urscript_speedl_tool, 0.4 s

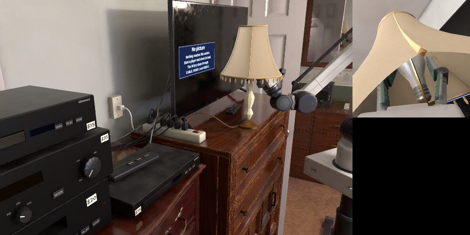R 321 131 1282, -54 -84 7, -23 22 95, 67. Base. Camera 1693, -1 30 95, 100 2 0

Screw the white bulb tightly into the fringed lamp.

speedl(in_tool([0.001, 0.004, -0.001, 0.65, -0.28, 1.10]), a=5)
rq_move(120)
set_base([0.000, 0.000, 0.000])
